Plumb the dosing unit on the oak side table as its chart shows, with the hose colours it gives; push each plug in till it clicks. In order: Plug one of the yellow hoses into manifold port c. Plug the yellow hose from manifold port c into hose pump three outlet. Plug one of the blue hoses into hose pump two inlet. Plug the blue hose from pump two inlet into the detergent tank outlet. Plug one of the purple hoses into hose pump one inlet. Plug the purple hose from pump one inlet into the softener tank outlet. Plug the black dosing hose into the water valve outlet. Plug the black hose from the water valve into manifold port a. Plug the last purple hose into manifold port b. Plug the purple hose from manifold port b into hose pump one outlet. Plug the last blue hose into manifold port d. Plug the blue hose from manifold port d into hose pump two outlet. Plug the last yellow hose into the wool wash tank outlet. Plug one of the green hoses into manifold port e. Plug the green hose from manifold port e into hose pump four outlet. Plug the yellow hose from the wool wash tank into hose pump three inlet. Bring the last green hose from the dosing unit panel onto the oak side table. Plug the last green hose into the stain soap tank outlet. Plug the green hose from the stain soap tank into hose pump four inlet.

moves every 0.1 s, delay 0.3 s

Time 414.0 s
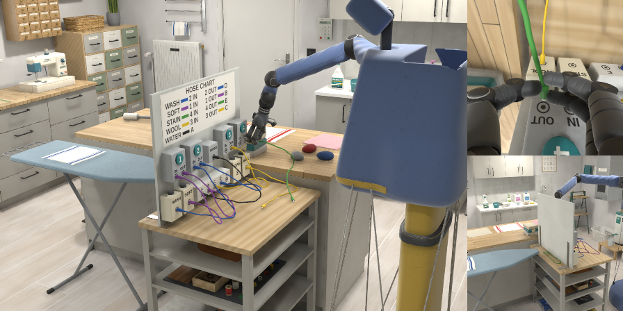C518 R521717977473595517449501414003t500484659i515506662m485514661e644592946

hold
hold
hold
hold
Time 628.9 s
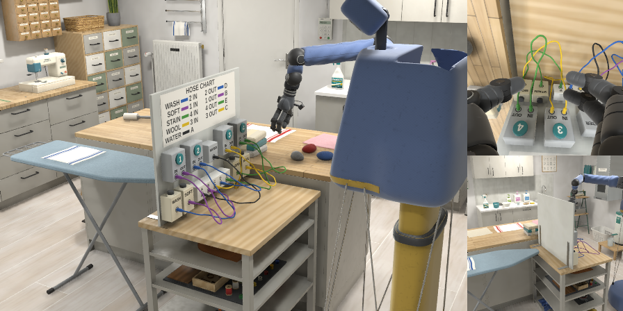C518 R556685927476596514451501413060t500458668i515540669m485540669e680594945

R509496489500500500500
R502498495
hold
hold
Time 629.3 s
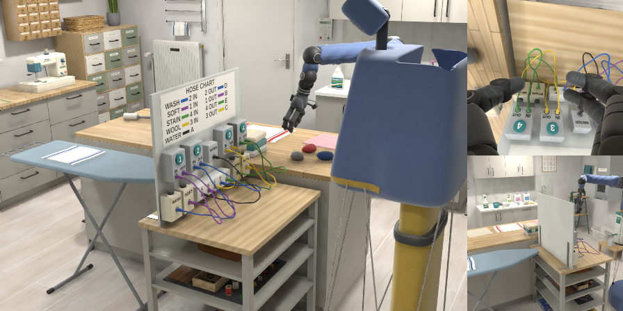C518 R566682918473595516451501413060t500458668i515540669m485541669e687595943

R501498498
hold
R501498497
R501498497
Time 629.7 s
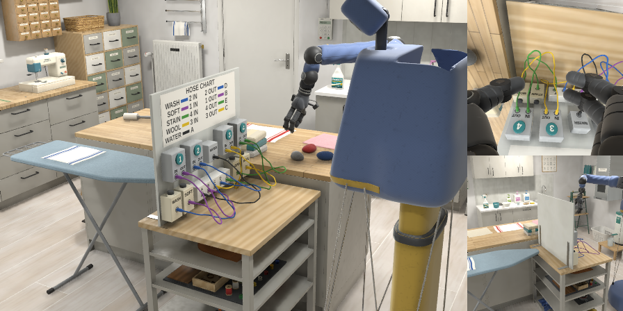C518 R566682918473595515451500413060t500458668i515540669m485541669e687595943

hold
hold
hold
hold
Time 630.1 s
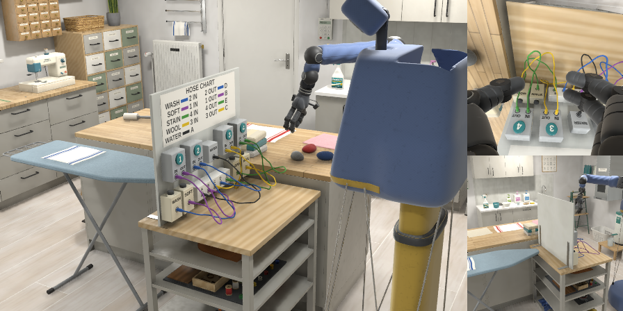C518 R566681917473595515451500413060t500458668i515540669m485541669e687595943

hold
hold
hold
hold
